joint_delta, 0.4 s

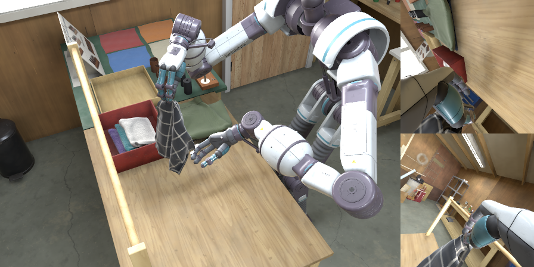R joints 71 17 -33 121 43 -76 16, 676 103 489, 36 39 -85, 57 63 53, 0, tips 23 51 154, 31 69 155, 5 60 154. L joints 72 57 -88 136 -7 -64 -20, 595 148 176, 90 34 -29, -19 88 43, 44, tips 21 -26 153, 30 -90 155, 6 -90 154. Torso joints 495. Base. Camera 868 1005 1221, -22 -67 -71, -94 35 -4

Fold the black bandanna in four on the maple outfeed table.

R500500500496501503498500t501527488i498482492m501492495 L485503480473391593465501t500500500i500500500 B500500500
